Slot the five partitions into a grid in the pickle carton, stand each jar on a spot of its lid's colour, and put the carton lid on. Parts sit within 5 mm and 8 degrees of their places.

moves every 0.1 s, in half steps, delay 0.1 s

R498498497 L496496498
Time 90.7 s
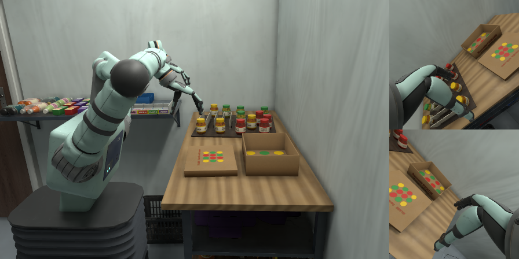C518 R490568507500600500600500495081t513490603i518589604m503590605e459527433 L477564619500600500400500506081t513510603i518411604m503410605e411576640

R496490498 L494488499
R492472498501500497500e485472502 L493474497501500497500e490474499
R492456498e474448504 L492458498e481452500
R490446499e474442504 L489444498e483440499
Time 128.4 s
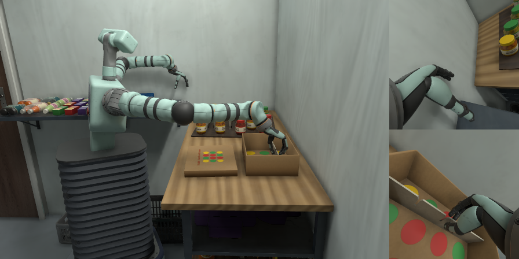C518 R579624543500600500596500472015t513525604i518553605m503553605e485574527 L475589757500600500422500437081t513510603i518411604m503410605e382547749

hold
hold
R497496499502502499500
hold
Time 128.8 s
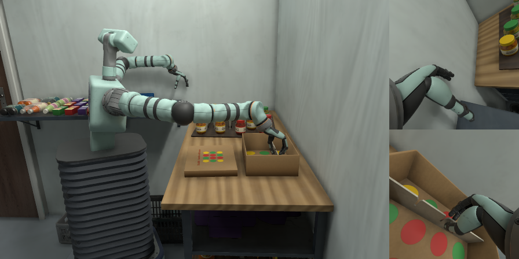C518 R579624543500600500596500472016t513525604i518553605m503553605e485574527 L475589757500600500422500437081t513510603i518411604m503410605e382547749

R497496499500500500500
hold
hold
hold
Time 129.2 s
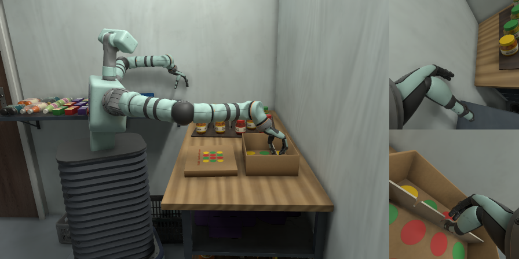C518 R579624543500600500596500471016t513525604i518553605m503553605e485574527 L475589757500600500422500437081t513510603i518411604m503410605e382547749

hold
hold
hold
hold
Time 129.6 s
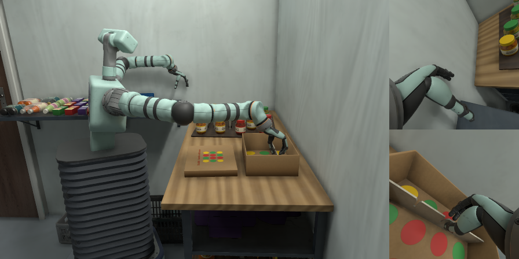C518 R579624543500600500596500471016t513525604i518553605m503553605e485574527 L475589757500600500422500437081t513510603i518411604m503410605e382547749

hold
hold
R498496501500502500500
hold
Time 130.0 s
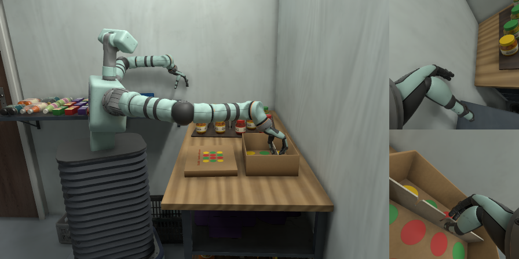C518 R579624543500600500596500471016t513525604i518553605m503553605e485574527 L475589757500600500422500437081t513510603i518411604m503410605e382547749

hold
hold
R497472499t500497500i500503500m500504500
R497446499
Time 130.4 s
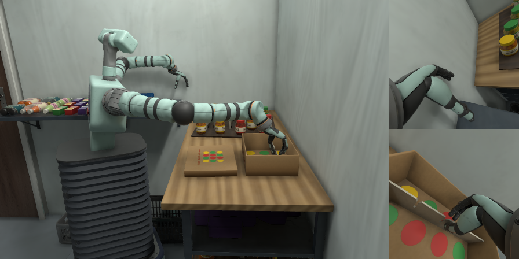C518 R580624543500600500596500471016t513525604i518553605m503553605e486574527 L475589757500600500422500437081t513510603i518411604m503410605e382547749

R497430502t500497500i500503500
R492424510
R480434536e501468502
R467450564500498500500
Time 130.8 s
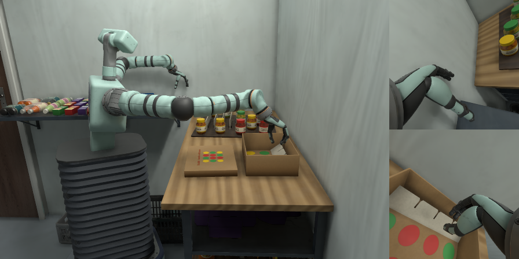C518 R579610544501600500596500471022t513522604i518556605m503557605e485568527 L475589757500600500422500437081t513510603i518411604m503410605e382547749

R460472582
R457490592500498500500
R456496595
R456498595500498500500
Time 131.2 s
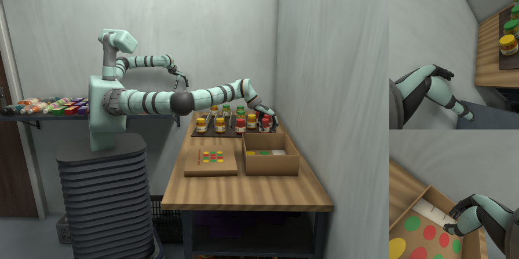C518 R571604561501600500596499472022t513522604i518557605m503557605e485564526 L475589757500600500422500437081t513510603i518411604m503410605e382547749

R454498596500496500500
R455496593
R455498593500498500500
R455498593500496500500e520492546
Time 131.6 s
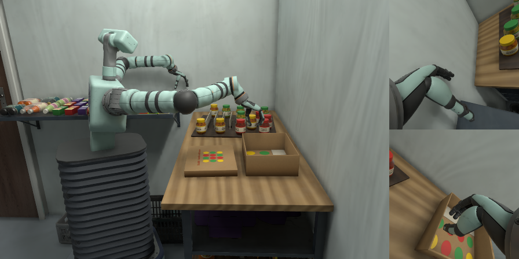C518 R562604582502600500596498474022t513522604i518557605m503557605e488564532 L475589757500600500422500437081t513510603i518411604m503410605e382547749

R455496593e521494551
R455496593e521502555
R455498593500498500500e521502563 L499498498
R458496593500496500500e518498565
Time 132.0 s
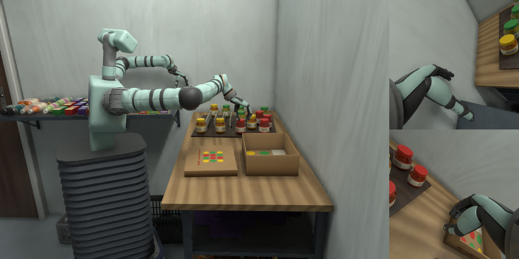C518 R552604603502600499597498475022t513522604i518557605m503557605e492563542 L475589757500600500422500437081t513510603i518411604m503410605e382547749

R457496592e515496571
R455498590500498500500
R454496591
R455498593502496499500
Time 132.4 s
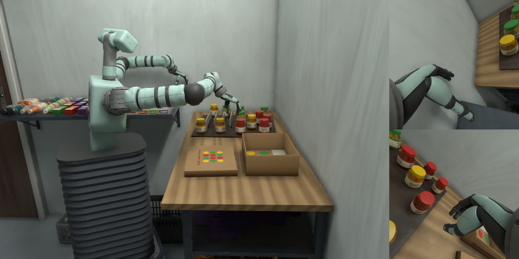C518 R542604624502600499597498477022t513522604i518557605m503557605e496562558 L476589758500600500422500437081t513510603i518411604m503410605e382547749

R457498592
R457498592500498500500
R455496590500498500500
R455496590502496499500
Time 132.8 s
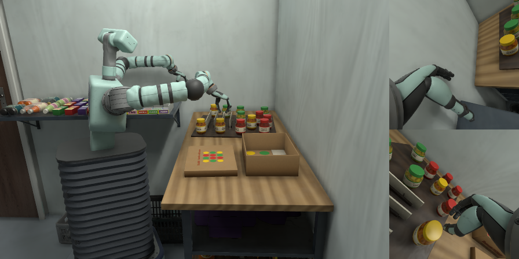C518 R532604646502600499598497479022t513522604i518557605m503557605e495561576 L475589758500600500422500437081t513510603i518411604m503410605e382547749

R454496591
R455496590500498500500
R455498590500496500500
R458504586
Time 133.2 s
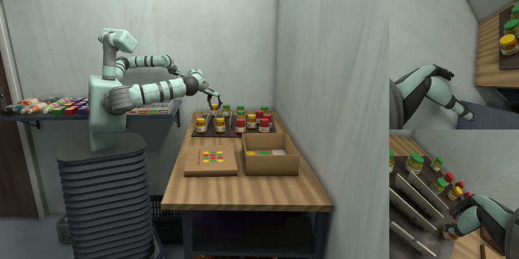C518 R523604667502600499598497481022t513522604i518557605m503557605e490560597 L475589758500600500422500437081t513510603i518411604m503410605e382547749

R466528569
R475550547
R488554522
R495542503
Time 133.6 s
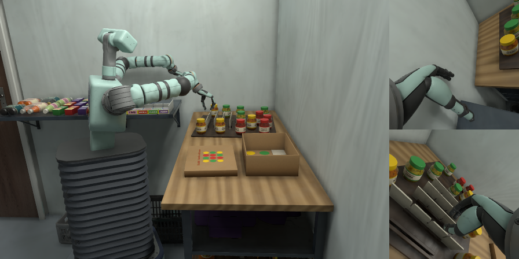C518 R515611683502600498598498482022t513522604i518557605m503557605e480564612 L475590758500600500422500437081t513510603i518411604m503410605e382547749

R497522495502498499500
hold
hold
hold
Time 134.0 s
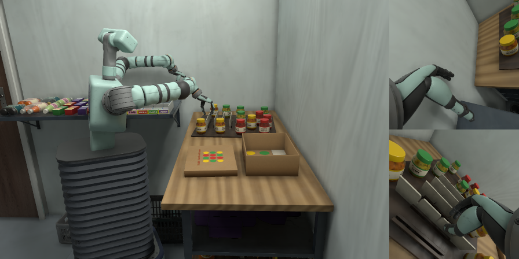C518 R515617684503600499598497483022t513522604i518557605m503557605e480568613 L476589757500600500422500437081t513510603i518411604m503410605e382547749

hold
R500496496
R501494494
hold
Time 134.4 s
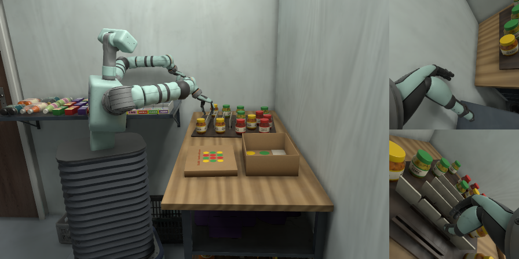C518 R515617684503600499598497483022t513522604i518557605m503557605e480568613 L475589758500600500422500437081t513510603i518411604m503410605e382547749

hold
hold
R498510497501502497500t500505500i500495500m500495500
R499524498
R499526498t500505500i500495500
